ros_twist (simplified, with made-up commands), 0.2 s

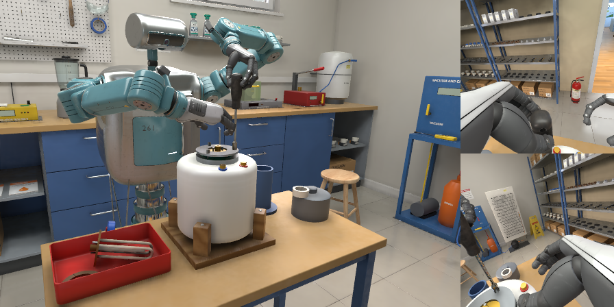R 596 -4 1091, -58 58 -57, 71 71 0, 46, tips 15 16 124, 21 77 126, 4 77 125. L 507 117 1199, 32 -44 -84, -82 -57 -1, 26, tips 15 -24 125, 21 -65 126, 4 -66 126. Base. Camera 1330 -410 1243, -82 51 -26, 52 85 3

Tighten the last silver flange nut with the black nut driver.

right_twist: {linear: {x: 0.000, y: 0.000, z: 0.000}, angular: {x: 0.00, y: 0.00, z: 0.00}}
right_gripper: {position: 0.046}
right_thumb: {thumb_x: 0.000, thumb_y: 0.000, thumb_z: 0.000}
right_index: {index_x: 0.000, index_y: 0.000, index_z: 0.000}
right_middle: {middle_x: 0.000, middle_y: 0.000, middle_z: 0.000}
left_twist: {linear: {x: 0.000, y: 0.000, z: 0.000}, angular: {x: 0.00, y: 0.00, z: 0.00}}
left_gripper: {position: 0.008}
left_thumb: {thumb_x: 0.020, thumb_y: -0.182, thumb_z: -0.073}
left_index: {index_x: -0.005, index_y: 0.089, index_z: -0.043}
left_middle: {middle_x: 0.005, middle_y: 0.061, middle_z: -0.024}
cmd_vel: {linear: {x: 0.000, y: 0.000}, angular: {z: 0.00}}
